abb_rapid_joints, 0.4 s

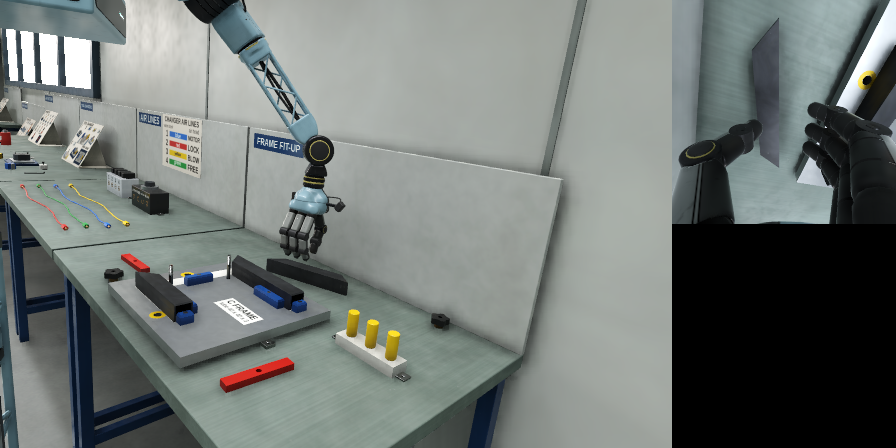R joints -60 88 -37 82 -109 -41 -50, 616 373 105, -5 -5 -100, -77 -64 7, 57, tips 0 -41 175, 30 39 178, 0 39 178, -30 39 178. Torso joints 965. Camera 277 -772 481, 34 91 -24, 94 -32 10
MoveAbsJ [-59.8,88.1,-37.2,81.8,-109.0,-40.7,-50.1], vmax, fine, tool0;
g_MoveTo 57.1;
Set_thumb [0.0,-41.1,175.4];
Set_index [30.3,39.2,177.8];
Set_middle [0.0,39.3,177.9];
Set_ring [-30.3,39.4,177.5];
Set_torso [964.5];

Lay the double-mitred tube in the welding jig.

MoveAbsJ [-58.7,90.9,-38.1,75.7,-110.4,-42.0,-48.5], vmax, fine, tool0;
g_MoveTo 57.2;
Set_thumb [0.0,-41.5,175.4];
Set_index [30.3,39.1,177.8];
Set_middle [0.0,39.1,178.0];
Set_ring [-30.3,39.7,177.6];
